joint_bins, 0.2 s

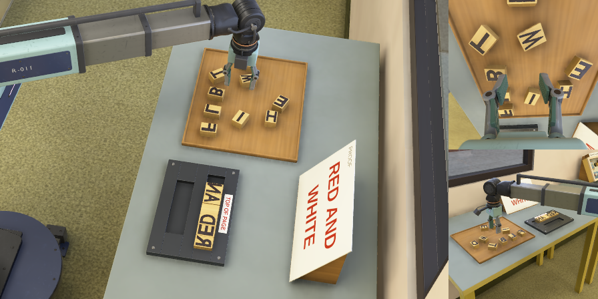R joints -27 89 136 127 0 -89 -61, 691 332 71, 0 0 -100, 100 -3 0, 54. Torso joints 640. Camera 770 -988 1439, -5 62 -78, 99 15 6

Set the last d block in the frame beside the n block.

117 127 138 138 128 128 140 143 128
